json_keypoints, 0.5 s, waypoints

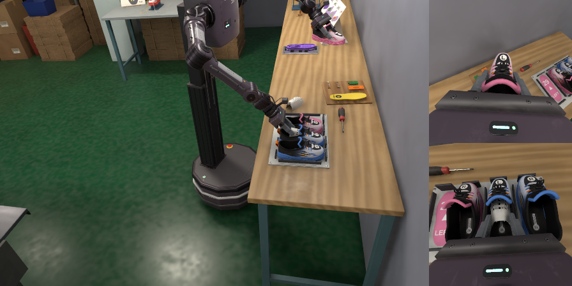R 589 -287 88, 63 20 -75, 31 -95 0, 39. L 597 285 339, 74 -20 -64, -26 -97 0, 53. Base. Camera 1051 -1564 1061, -47 65 -60, 85 51 -12
{"right": {"points": [513.0, -311.3, 178.2, 579.7, -258.8, 88.4, 597.6, -314.7, 88.3]}, "left": {"points": [508.0, 309.0, 416.5, 587.3, 249.9, 339.3, 606.0, 320.6, 339.0]}, "base": [0.0, 0.0, 0.000]}

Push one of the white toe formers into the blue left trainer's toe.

{"right": {"points": [512.7, -311.5, 176.3, 577.7, -251.9, 87.0, 600.2, -322.0, 87.0]}, "left": {"points": [507.7, 308.8, 417.0, 588.4, 255.4, 339.8, 604.1, 314.7, 339.6]}, "base": [0.2, -0.6, 0.000]}
